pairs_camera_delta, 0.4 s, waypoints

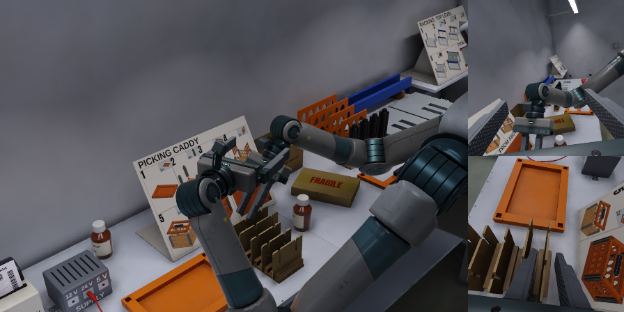R 34 158 1487, -43 90 3, -68 -34 65, 30. L 56 -18 1237, 49 -38 79, 87 21 -44, 128. Base. Camera 985, -3 -87 -49

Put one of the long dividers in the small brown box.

R: position x=+1 y=+29 z=+16 rotation rx=+0.0 ry=+0.0 rz=+0.1 | L: rotation rx=+0.0 ry=+0.0 rz=+0.1 | base forward=+0 left=+0 turn_left=+0.0
